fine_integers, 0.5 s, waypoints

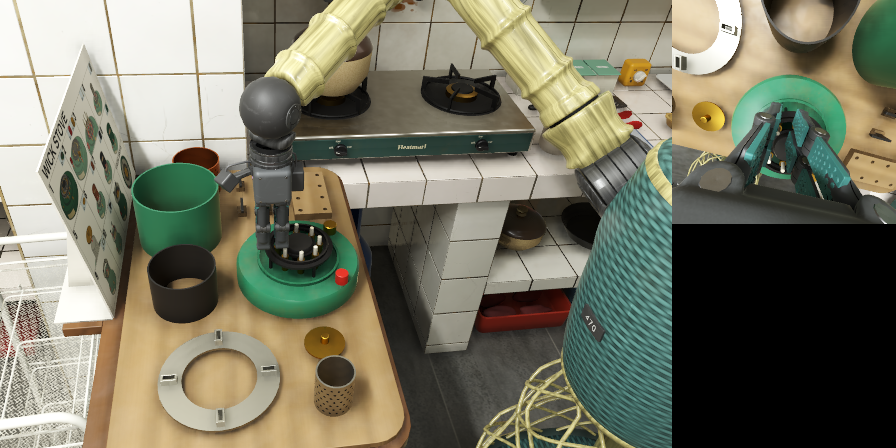R 693 -198 135, 0 1 -100, 0 -100 -1, 17. Camera 756 587 800, -16 -76 -63, -98 16 6
69253,-19761,13499,-31356,78,75,1700

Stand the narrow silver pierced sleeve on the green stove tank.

63433,-580,14489,-31391,71,70,1700
